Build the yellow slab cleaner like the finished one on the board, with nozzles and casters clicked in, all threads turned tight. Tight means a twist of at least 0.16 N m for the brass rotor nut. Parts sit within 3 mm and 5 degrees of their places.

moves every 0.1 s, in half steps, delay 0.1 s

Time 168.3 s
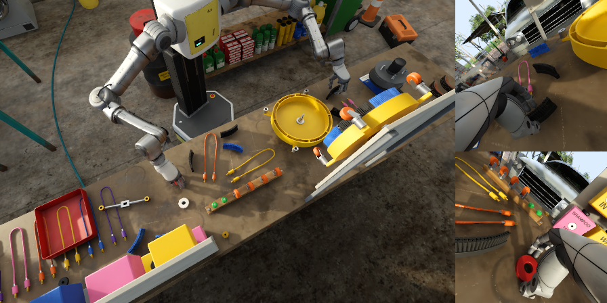C563 R437750342500600500570500428059t512513634i526588635m507588635r489543571e354703420 L646744477500600500433500574028t515472635i525427635m507427635r489457571e591685576

Rt501505500i500495500m500495500
Ri500495500m500496500
Ri500495500m500496500
Rt500501500i500495500m500501500
Ri500495500
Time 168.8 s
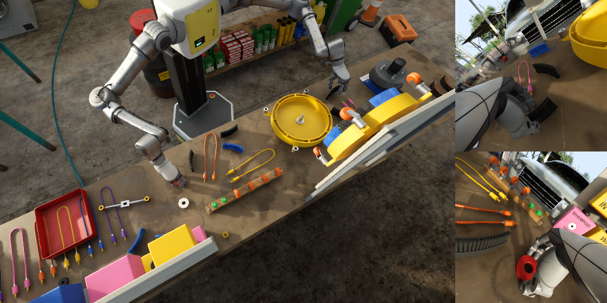C563 R437750342501600500570500428053t513514634i526583635m507583635r489543571e354703420 L646744477500600500433500574028t515472635i525427635m507427635r489457571e591685576

Rt500503500i500499500m500499500
Rt501509499i499497499m500496499r500500498
Rt501514499i499495499m500493499r500500497
Rt501515499i499494499r500500497
Rt501515498i499493499m500494499r500500497
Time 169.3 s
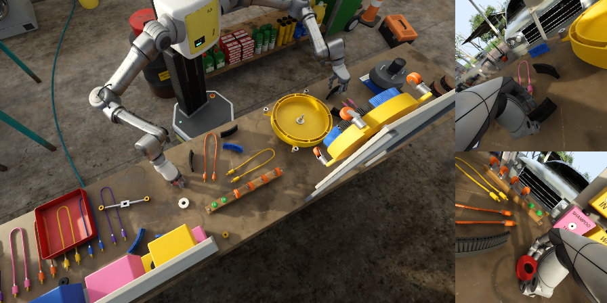C563 R437750342500600500570500428051t513515634i526582635m507582635r489543569e354703420 L646744477500600500433500574028t515472635i525427635m507427635r489457571e591685576

Rt501515498r500500497
Rt501515498m500493499r500500497
Rt501514499r500501497
Rt501514499r500501497
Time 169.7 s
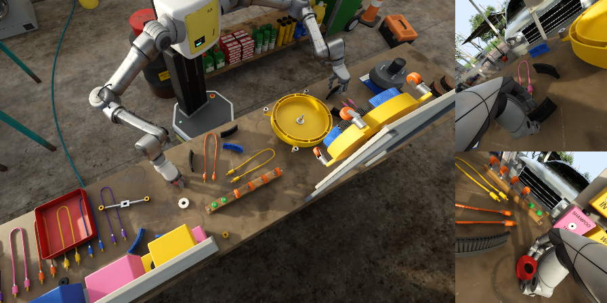C563 R437750342500600500570500428050t513515634i525582635m507582635r489543565e354703420 L646744477500600500433500574028t515472635i525427635m507427635r489457571e591685576

Rt501514499r500501497
Rt501515498r500501497
Rt501515498
R498502502t501515498r500501498
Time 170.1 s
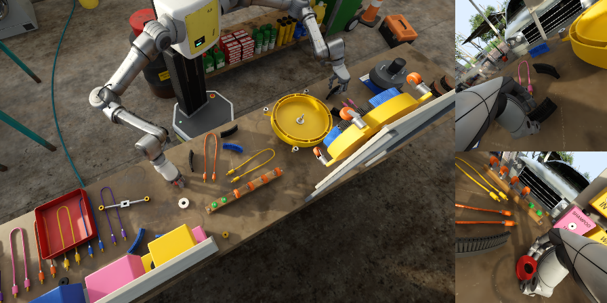C563 R437750342500600500570500428050t513515634i525582635m507582635r489545562e354703420 L646744477500600500433500574028t515472635i525427635m507427635r489457571e591685576

Rt500515498r500502499
R498498502t500514498
R498496502t500515498
R498490502t500514498
R498484502t500514498
R500476502t500514498
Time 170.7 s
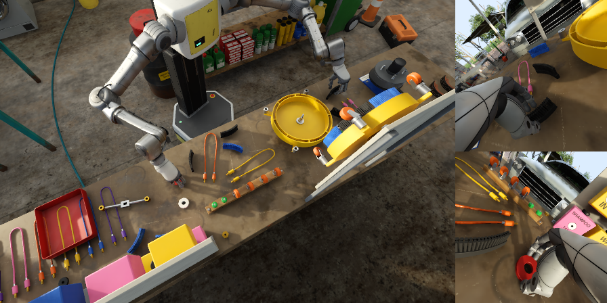C563 R437750342500600500569500428050t513516634i525582635m507582635r489547560e354703420 L646744477500600500433500574028t515472635i525427635m507427635r489457571e591685577

R500470504t500514498
R505460506t500514498 L498500502
R513452509t500514498i500494499
R532442519t500514498
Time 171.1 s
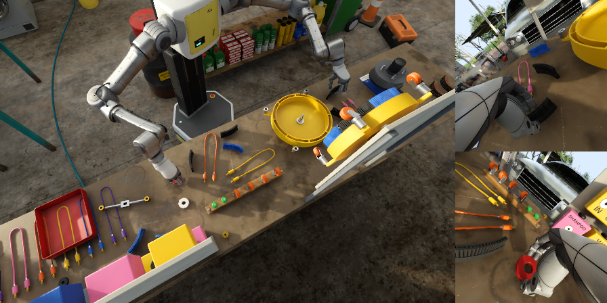C563 R437744342500600500570500428050t513516634i525582635m507582635r489547560e353700419 L646744477500600500433500574028t515472635i525427635m507427635r489457571e591685577

R552436531t500514498
R573440542t500514498
R590448550t500514498
R599460556t500514498
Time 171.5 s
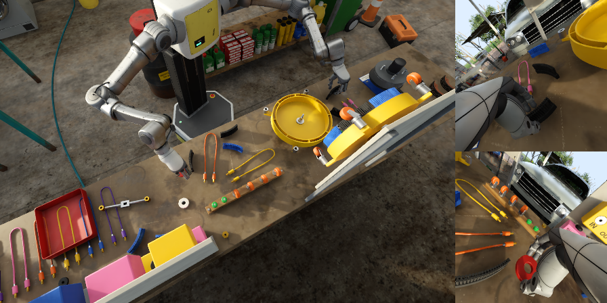C563 R448732348500600500569500428050t513516634i526582635m507582635r489547560e357696414 L646744477500600500433500574028t515472635i525427635m507427635r489457571e591685577

R603468557t500514498
R605474557t500514498
R607478559t500514498
R605482559t500514498
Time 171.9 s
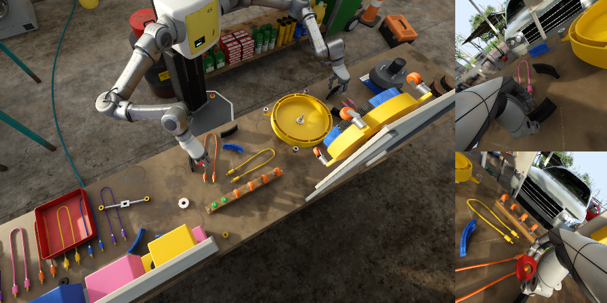C563 R470725359500600500569500428050t513516634i526582635m507582635r489547560e371697406 L646744477500600500433500574028t515472635i525427635m507427635r489457571e591685577

R605486559t500514498
R605488559t500514498
R605490559t500514498
R605490559t500514498
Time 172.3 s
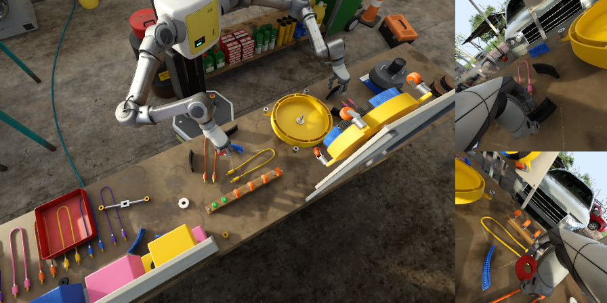C563 R493722371500600500569500428050t513516634i526582635m507582635r489547560e392703399 L646744477500600500433500574028t515472635i525427635m507427635r489457571e591685577

R605490557t500514498i499494500
R607492559t500514498
R605494559t500514498
R605492559t500514498 L498498502
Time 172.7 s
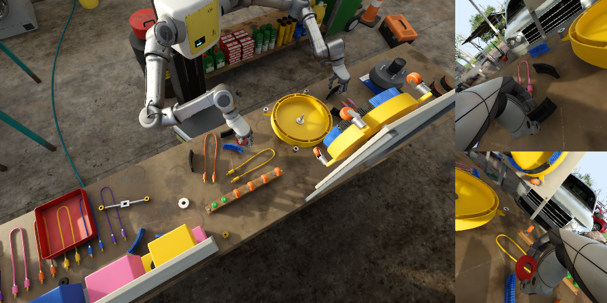C563 R516721383500600500569500428050t513516634i526582636m507582635r489547560e417706397 L646744477500600500433500574028t515472635i525427635m507427635r489457571e591685577

R605492559t500514498
R603494557t500514498
R603494557t500514498
R605494557t500514498
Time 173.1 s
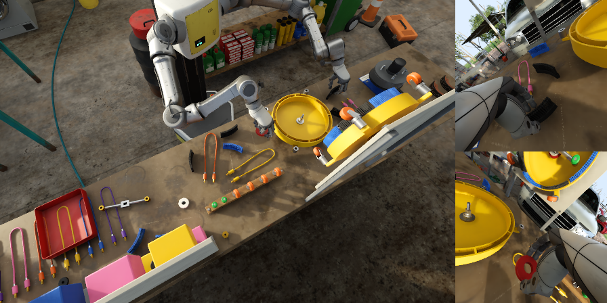C563 R540720395500600500569500428050t513516634i526582636m507582635r489547560e442706401 L646744477500600500433500574028t515472635i525427635m507427635r489457571e591685577

R605494557t500514498
R603492557t500514498e599476543
R603492557t500514498e596470548
R598492554t500514498
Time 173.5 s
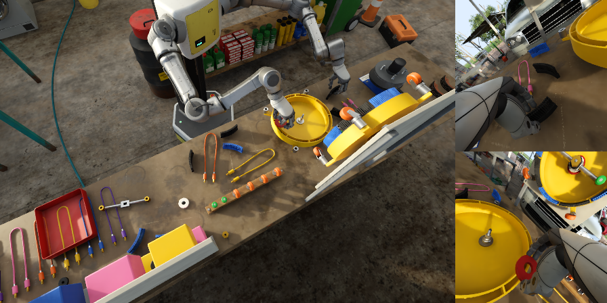C563 R563719407499600500569501428050t513516634i526582636m507582635r489547560e464703409 L646744477500600500433500574028t515472635i525427635m507427635r489457571e591685577

R590492550t500514498
R577494542t500514498
R562496533t500514498
R541504522t500514498m499493498
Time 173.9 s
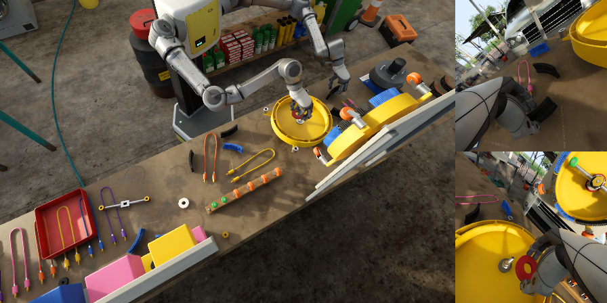C563 R583717417499600500569500428050t513516634i526582636m507582635r489547560e482696420 L646744477500600499433500574028t515472635i525427635m507427635r489457571e591685577

R523512512t500514498
R508512503t500514498
Rt500514498m500493498
Rt499514498
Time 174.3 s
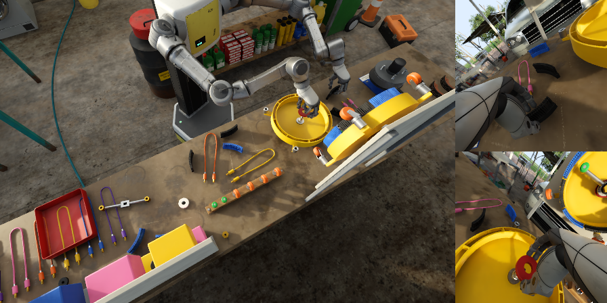C563 R590719421500600500569500428050t513516634i526582636m506582635r489547560e488695425 L646744477500600500433500574028t515472635i525427635m507427635r489457571e591685577

Rt499514498
Rt499514498
R498498500t499514498
R498500500t499514498 Lt501496500i500502500m500503500
R498506498498500496500t499514498 L496496498502498500500t501493500i500504500m500505500
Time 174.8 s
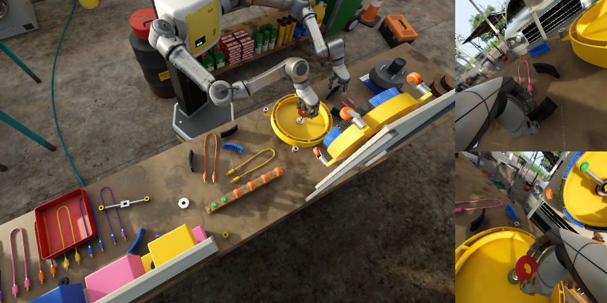C563 R590720421500600500569500428050t513516634i526582636m507582635r489547560e487695425 L646744477500600499433500574028t515471635i525427635m507427635r489457571e591685577

R498512498496498496500t499514498 Lm500505500
R498512498t499514498 Lt501495500i500504500m500505500
R498510498t499514498 L498496500t501495500i500504500m500505500
R498508500t499514498 Lt501495500i500504500m500505500
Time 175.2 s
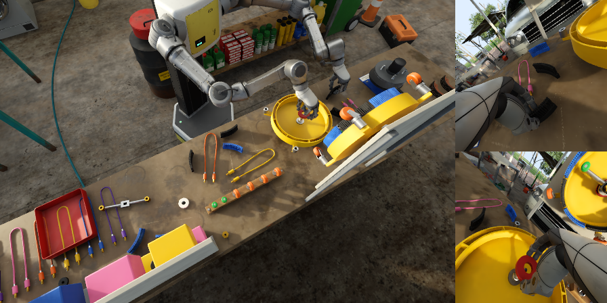C563 R591722420502600498570497429050t513516634i526582636m507582635r489547560e487697425 L646744477500600500432499573015t516464635i525432635m507433636r489457571e591685576

R496512500t499514498 Lt501495500i500504500m500505500
R496520500t499514498 Lt501495500i500504500m500506500
R496528500t499514498 Lt500500499i500504500m500501499
R496530500t499514498e498510502 Lt500500499m500500499
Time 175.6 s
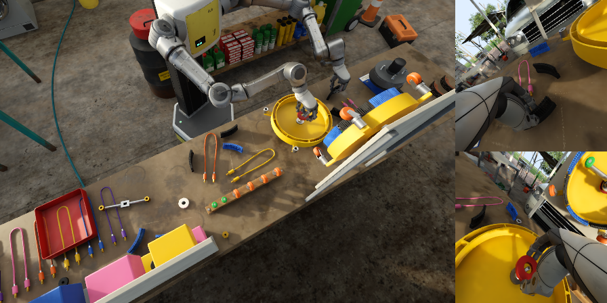C563 R591726420502600498570497429050t513516634i526582636m507582635r489547560e486699426 L646744477500600500432500573007t517461635i526436635m507438636r489457571e591685576

R496530500t499514498 Lt501491497i499502499m500504498r500500499
R498530500t499514498 Lt502482495i499504498m500509497r500500497
R496528500t499514498 Lt503476492i499507497m499511495
R496518500t499514498 L496494500t502479493i499509497m499511495r500500497
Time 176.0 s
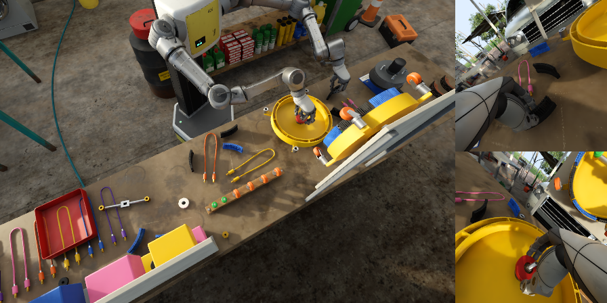C563 R591733420502600498570498429050t513516634i526582636m507582635r489547560e485702426 L646744477500600500432499573005t517459634i525437635m507438636r489457569e591685576

R498510500t499514498 L496488500t502480492m499512494r500500497
R498508500t499514498 L496484500t502481492r500500497
R496508500t499514498 L498480500t502480492r500500497
Rt498514498 L498472498t502480492r500499497
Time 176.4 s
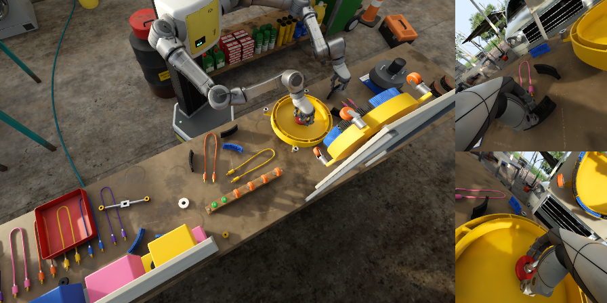C563 R591736420502600498570497429050t513516634i526582636m507582635r489547560e485704426 L646742477500600500432499573005t517458634i526437635m507438636r489457566e592684577

Rt498514498 L496470498t502480493r500499497
Rt498514498 Lt502480493r500499497
Rt498514498 L496494500t502480492r500499498
Rt498514498 Lt502480492r500499498
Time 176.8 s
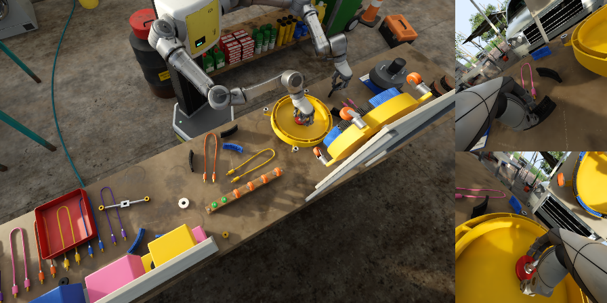C563 R591736420502600498570497429050t513516634i526582636m507582635r489547560e484704427 L646738477500600500432500573005t517458635i526437635m507438636r489455562e592682577

Rt498514498 Lt502480492r500499499
Rt498514498 Lt502481492r500498499
Rt498514498 Lt502481492
R494498501t498514498 L496496498t502481492
R494496501t498514498 L494496497t502481493
Rt498514498 Lt502481493
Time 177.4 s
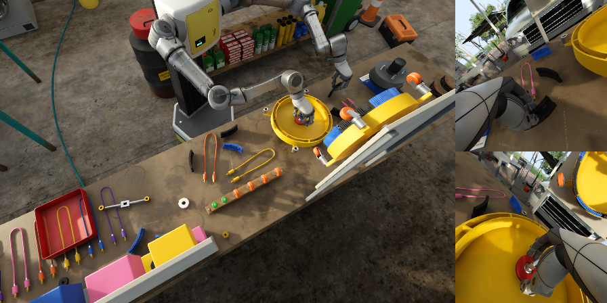C563 R590736420502600498570497429050t513516634i526582636m507582635r489547560e484704426 L646738477500600500432499573005t517458634i526437635m507438636r489453560e592682577

Rt498514498 Lt502481493
Rt498514498 L498496500t502480493
Rt498513499m500494499 Lt502480493
Rt499506500i500497500m500497500 L492482499500508498500t502480493
R498500500502502498500t500499500i500501500m500501500 L485462494500518498500t502480492
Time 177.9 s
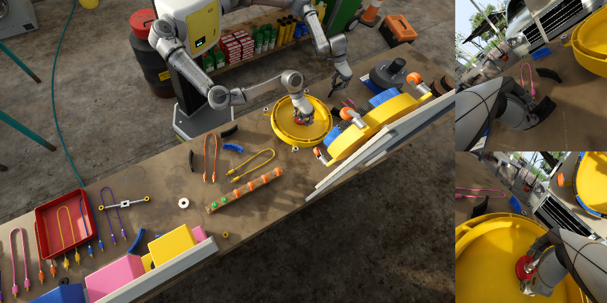C563 R590736420502600498570497429050t513515634i526582636m507582635r489547560e484704426 L646737476500600500433499574005t517458634i526437635m507438636r489453560e592682577

R498496500 L470442487498530500500t502481492
R496490500500500500500i500501500 L451432477498542500500t502481492
R496480500t500499500i500501500m500501500 L432430469500550500500t502481492
R498472500i500502500m500502500 L415430459500556500500t502481493
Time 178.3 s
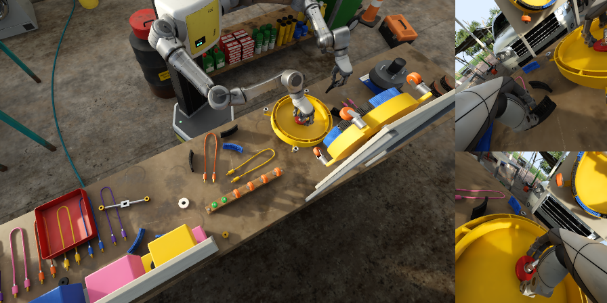C563 R590735420502600498570497428053t513514634i526583636m507583635r489547560e484704426 L638726473501600499453501588005t517459634i526437635m507438636r489453560e592677578

R498462500t499496500i500504500m500504500 L404438454498558500500t502481493e503470473
R496450500t500499500i500505500m500504500r500498504 L400448453498560500500t502481493
R496436498t500501500r500499505 L402458452498558502500t502481493
R496426498r500499506 L406468454498554502500t502481493
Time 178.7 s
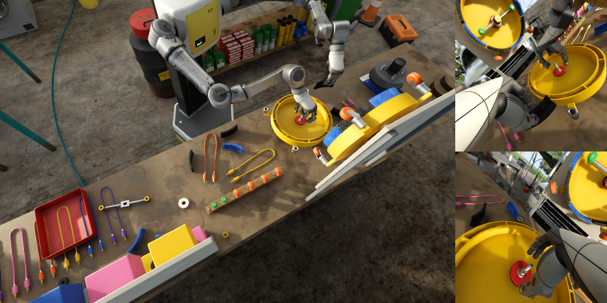C563 R590726420502600498570497428060t512511634i526588636m507587635r489546562e485700426 L619714463501600498494502600005t517459634i526437635m507439636r489453560e593670575

R477438496500502500500r500499506e498472484 L417476459500546502500t502481493
R449458492500504500500e477494470 L430484465500538502500t502481493
R416482485502506500500r500498504e451520457 L447494476500530502500t502481493
R389498480502508502500e430536451 L464506484500520500500t501481493m499512494
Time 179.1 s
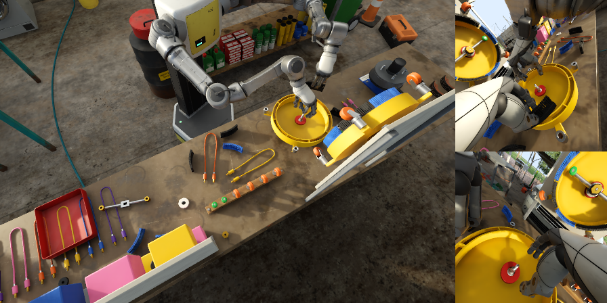C563 R584715419503600498568497427059t512513634i526589636m507588635r489545569e484696422 L603710455499600497526503597005t517459634i526437635m507439636r489453560e593670566

R379508479500508502500i500499500e420542452 L481510492500512500500t501481493
R377510481500508502500e417540457 Lt501481493
R375510480502508504500 Lt501481493
R373512478502510504500e409528462 Lt501481493
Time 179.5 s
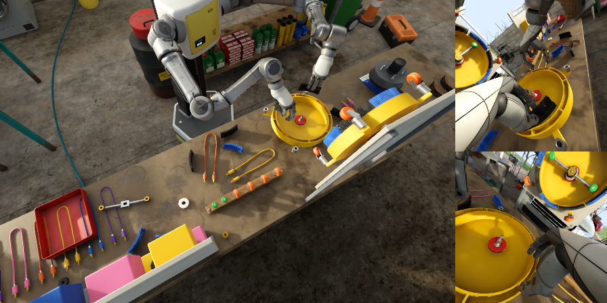C563 R559717415503600498564497423058t512513634i526588636m507588635r489543571e467704411 L600711454499600498533503594005t517459634i526437635m507439635r489453560e592671563

R375512480502510504500e395494445 Lt501481493
R375514480502508504500e380452431 Lt501481493
R375516478502508504500e372430434 Lt501481493
R375516480502508504500e376448455 Lt501481493
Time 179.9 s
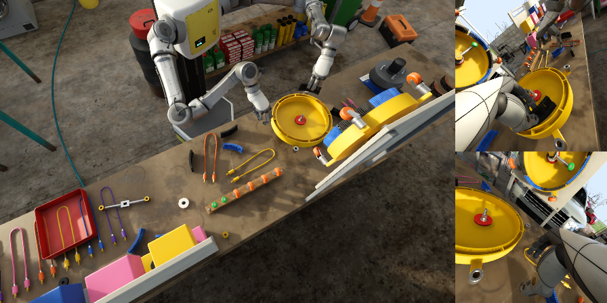C563 R533719411502600499559498419058t512513634i526588636m507588635r489543571e444704400 L600711454499600498533503594005t517459634i526437635m507439635r489453560e592671563

R381518481502508504500e385482478 Lt501481493
R390522484502508502500e390498492 Lt501481493i498509496
R406526486502508502500 Lt501481493
R424526488502506502500 Lt501481493
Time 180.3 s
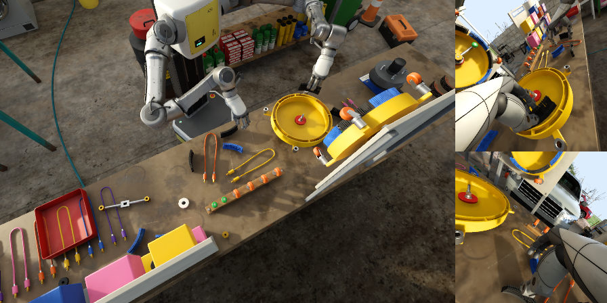C563 R508724407502600500554499416058t512513634i526588636m507588635r489543571e418697394 L600711454499600498533503594005t517459634i526437635m507439635r489453560e592671563

R449526492500504502500 L498498502t501481493i498509497
R467526496500504502500 Lt501481493
R484518500 Lt501481493
R494506501 Lt501481493
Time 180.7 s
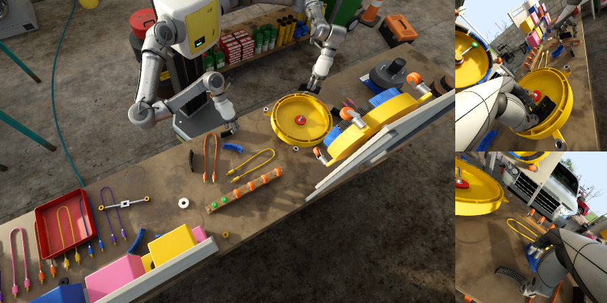C563 R499729406501600500551500414058t512513634i526588636m507588635r489543571e404699395 L600711454499600498533503594005t517459634i525437635m506439635r489453560e592671563

Lt501481493
Lt501481493
Lt501481493
Lt501481493
R500498502 Lt501481493
R500498504 L500498504t501481493
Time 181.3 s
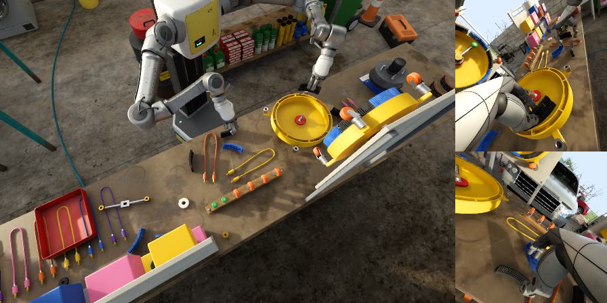C563 R498730405501600500551500414058t512513634i526588636m507588635r489543571e403699396 L600711454499600498533503594005t517459634i525437635m506439635r489453560e592671563

R500498504 Lt501481493
Lt500481493
Lt500481493
Lt500481493
Rt500502500i500497500m500498500 L496502500504502498500t500481493
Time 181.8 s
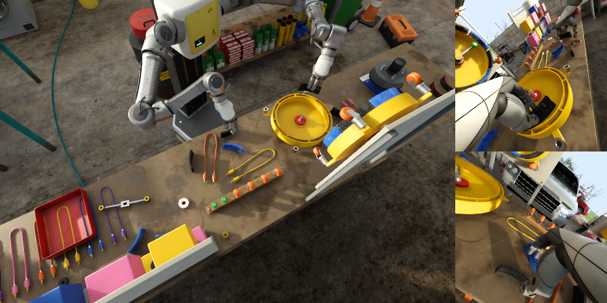C563 R499730406501600500551500414058t512513634i526588636m507588635r489543571e404699396 L600711454499600498533503594005t517459634i525437635m506439635r489453560e592671563

R500498502t501506500i500494500m500494500 L491510493521506488500t500481493
R500498504498498502500t501509500i500491500m500491500 L489518487532508478500t500481493
Rt502511500i500490499m500489500 L488520485530506479500t500481493
Rt502510500m500495500 L491522491522502483500t500481494
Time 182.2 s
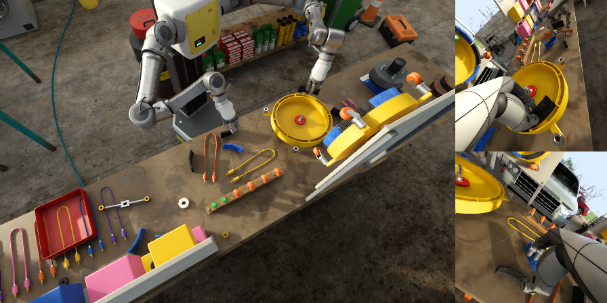C563 R499730406500600500552500415044t514520634i526580636m507581635r489543571e404699395 L599715453509599513536485592005t517459634i525437635m506439635r489453560e592669556

Rt501503500i500494500m500495500 L494522499511500491500t500481494
Rt500503500m500497500 L498520502t500481493i499509497
Ri499499500 L498516504t500481493
Rt500499500i500499500 L498510502498498500500t500481493
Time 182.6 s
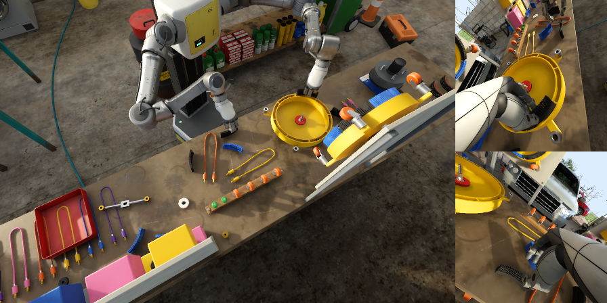C563 R499730406500600500552500415031t515527634i526573636m507574635r489543571e405699395 L599719452515597520535476590005t517459635i525437635m506439635r489453560e590668551

Rt500501500i500501500 L494506501492496501500t500481493
Ri500499500 L492502503486496504500t500481493e504508522
L497502512477498509500t500481493
L502506518473500513500t500481493
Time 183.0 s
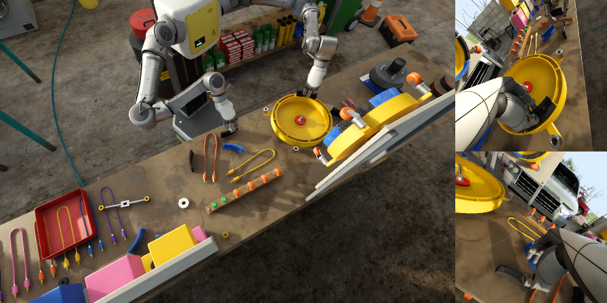C563 R499730406500600500552500415030t515527634i526573636m507573635r489543571e405699395 L598721452513598516533481592005t517459635i525438635m506439635r489453560e591670554

L506508515478502517500t500481493
L507508509484502516500t500481493
Ri500501500 L505506506492500515500t499481493
R498500500 L502508504499500510500t499481493
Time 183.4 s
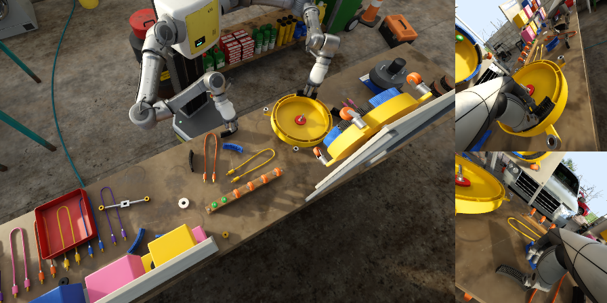C563 R499730406500600500552500415029t515528634i526572635m507573635r489543571e405699395 L599723454502600499535500594005t517459635i525438635m506439635r489453560e592675563

L502508502501502506500t499481493
L500510502502504502500t499481493
L500506502t499481493
Lt499481493
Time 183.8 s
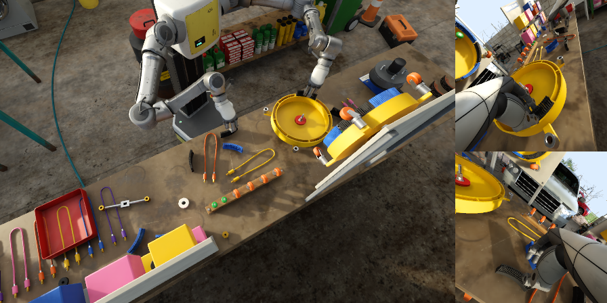C563 R499730406500600500552500415029t515528634i526573635m507573635r489543571e405699395 L600725454498600500537501593005t517459635i525438635m506439635r489453560e592677562

Lt499481493
Lt499481493
R498500502 Lt499487496i499506498m500508497
R498510502 Lt500497499i500501499m500502499
R500524502500498498500 Lt500501500i500499500m500499500
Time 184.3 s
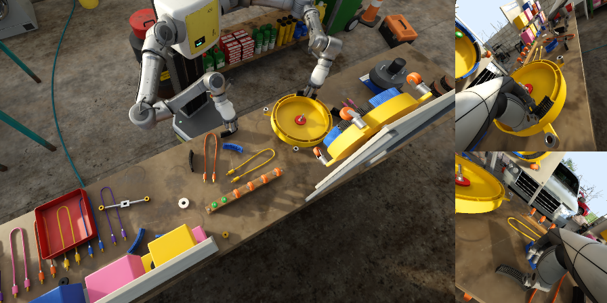C563 R499730406500600500552500415029t515528634i526573635m507573635r489543571e405699395 L600725454498600500537501593005t517459635i525437635m507439635r489453560e592677562

R500538502
R498544502 Lt500501500i500499500m500499500
R498542502502500500500 Li500499500
R498534502 L498498502t500503500i500496500m500496500
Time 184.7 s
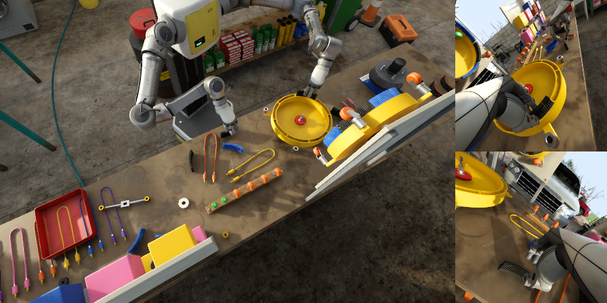C563 R499737406500600500553500415029t515528634i526573635m507573635r489543571e403703397 L600725454498600500537501593009t516461635i526436635m507438636r489453560e592677562

R498524502 L498492502t499508499i500493500m500493499r500502504
R498512502 L498482502t498510499i500490500m500490500r500503507
R498504502 L498466502i500493500m500493500r500503507
L501456510498498500500i500497500r500501506
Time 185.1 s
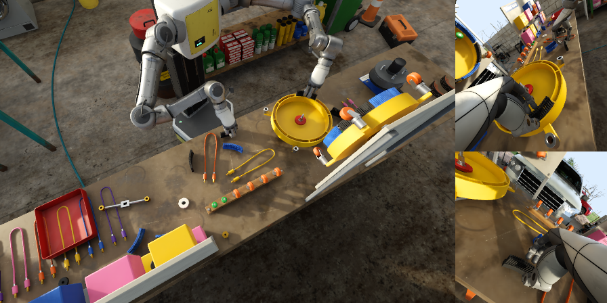C563 R499743406500600501553501415029t515528634i526573635m507573635r489543571e402706399 L600724454498600500537501593022t515468634i526429635m507431635r489455564e592677562

L507460531498496500500t500501500i500501500r500501504
L518476556500494500500i500502500r500500503
L527492584500490500500e502488574
R500498502 L533502603500488500500r500500501e498488593
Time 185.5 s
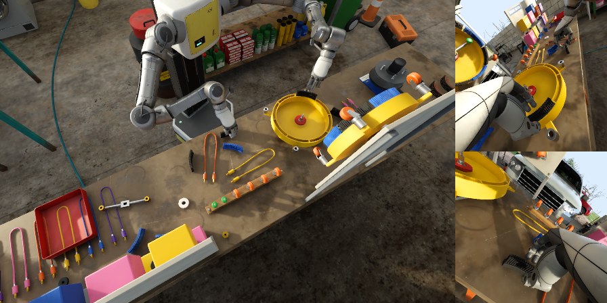C563 R499743406500600501553500415029t515528634i526573635m507573635r489543571e402707399 L602716460498600499534501594029t515472634i526427635m507427635r489457570e593673568

L536508611502488500500e494490591
L536510609502490500500e488490592
L536512607500490500500
L534510605500488500500
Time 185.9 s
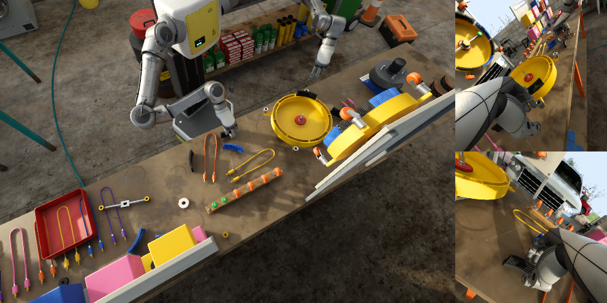C563 R499743406500600501553500415029t515528634i526573635m507573635r489543571e402707399 L610718482499600499526501597029t515472634i526427635m507427635r489457571e591670589

L534512607502488500500
L534514607502488500500
L535516603500490500500
L533520597500490500500e474482557
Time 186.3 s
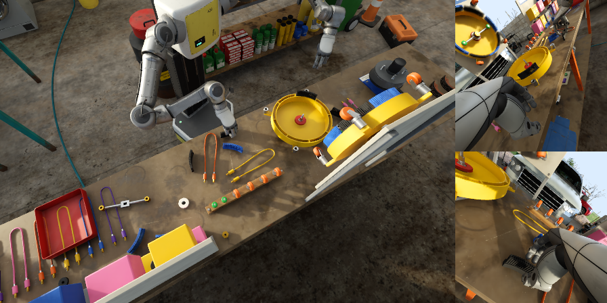C563 R499743406500600501553500415029t515528634i526573635m507573635r489543571e402707399 L618721505500600499517501599029t515472634i526427635m507427635r489457571e586667608

L527522584502490500500e477482545
L519524566502492500500
L513528545502494500500
L507526527
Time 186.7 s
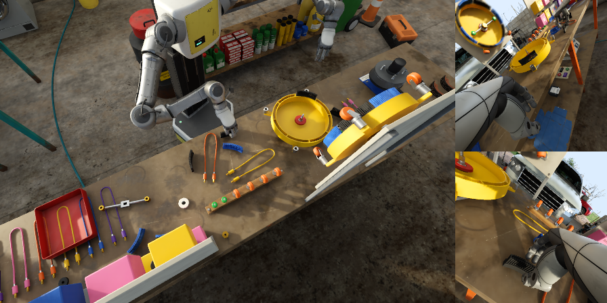C563 R499743406500600501553500415029t515528634i526573635m507573635r489543571e402707399 L624726523500600499510501599029t515472634i526427635m507427635r489457571e581663619

hold
L498502502
hold
hold
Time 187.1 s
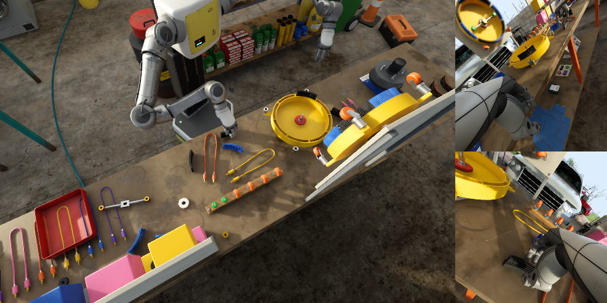C563 R499743406500600501553500415029t515528634i526573635m507573635r489543571e402707399 L626730527500600500509500600029t515472634i526427635m507427635r489457571e580664621

hold
hold
L496498498
R496498498
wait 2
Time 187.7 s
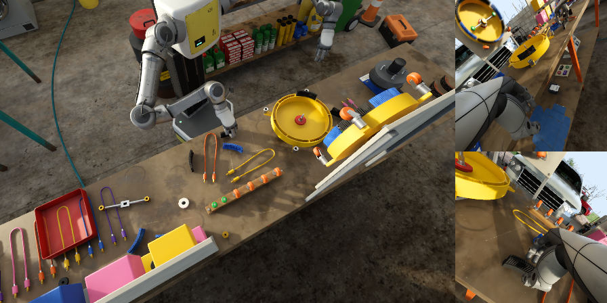C563 R499743406500600501553500415029t515528634i526573635m507573635r489543571e402707399 L626730526500600500509500600029t515472634i526427635m507427635r489457571e580664621

R498500500
Rt500501500i500499500m500499500
Rt501504500i500496500m500496500
R498500500498502500500t501505500i500495500m500495500
Rt501505500i500495500m500495500
Rt501504500i500495500m500495500
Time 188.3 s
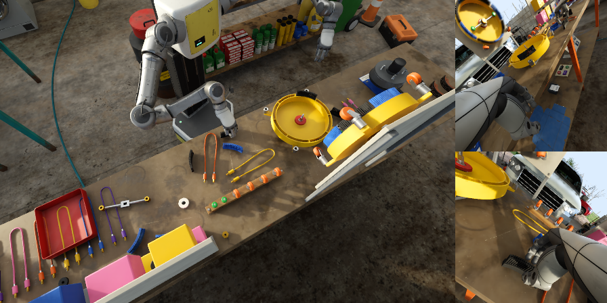C563 R499744406500600500552500415023t515531634i526570636m507570635r489543571e402707399 L626730526500600500509500600029t515472634i526427635m507427635r489457571e580664621

Rt501504500i500495500m500495500
Rt501504500i500495500m500495500
Rt501504500i500494500m500495500
Rt501504500i500494500m500495500
